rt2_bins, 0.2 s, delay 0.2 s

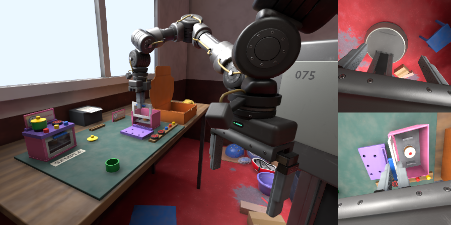R 294 -631 925, 0 -1 -100, -81 -59 0, 12. L 314 -38 931, 0 0 -100, 0 -100 0, 110. Camera 537 125 1122, -44 -85 -28, -89 46 2

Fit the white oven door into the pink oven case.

0 128 128 116 128 128 128 255 128 128 128 128 128 128 0
